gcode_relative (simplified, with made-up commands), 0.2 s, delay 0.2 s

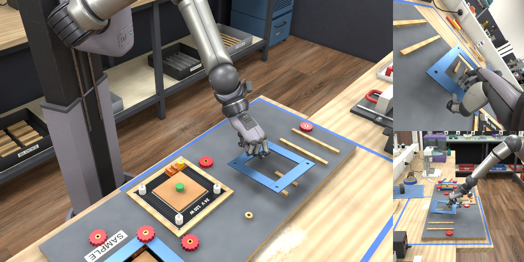R 576 -226 48, 1 0 -100, 86 -51 1, 11, tips 14 22 91, 17 54 92, 5 37 53, -8 36 47. Camera 690 -921 660, -28 74 -61, 94 35 0

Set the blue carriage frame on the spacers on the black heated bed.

G91 G1 X-4.3 Y-2.8 Z5.0 A0.0 B0.0 C0.0 S0.0
